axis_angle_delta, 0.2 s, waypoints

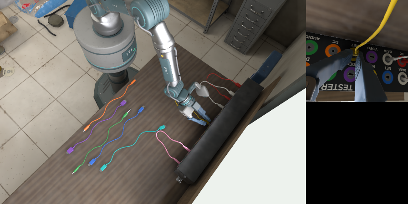R 743 -187 57, 85 -5 -52, 13 98 13, 13. Base. Camera 658 -609 1067, -18 34 -92, 87 50 1

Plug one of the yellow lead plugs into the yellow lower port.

position: 0.2 -0.1 -0.1; rotation: -0.35 -0.93 0.12 0.2; gripper: 0.0
base: 0.0 0.0 0.0
